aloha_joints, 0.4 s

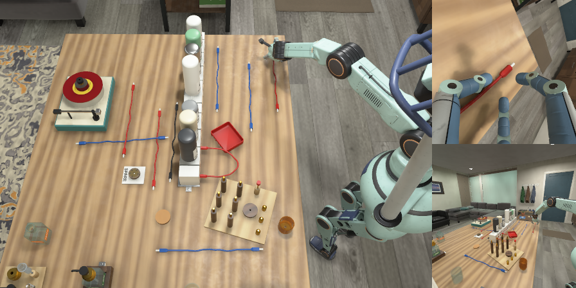R joints 5 69 53 120 -28 -33, 760 -178 44, 49 -46 -74, -32 -88 34, 43, tips 0 -29 147, 26 15 147, -26 15 147. Torso joints 285. Base. Camera -39 936 1469, 37 -34 -87, -68 -74 0
[0.092, 1.210, 0.927, 2.097, -0.490, -0.577, 0.30, 0.000, -0.029, 0.147, 0.026, 0.015, 0.147, -0.026, 0.015, 0.147, 0.285, 0.000, 0.000, 0.000]

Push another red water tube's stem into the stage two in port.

[0.094, 1.301, 0.794, 2.147, -0.510, -0.639, 0.20, 0.000, -0.021, 0.147, 0.019, 0.011, 0.147, -0.020, 0.011, 0.147, 0.285, 0.000, 0.000, 0.000]
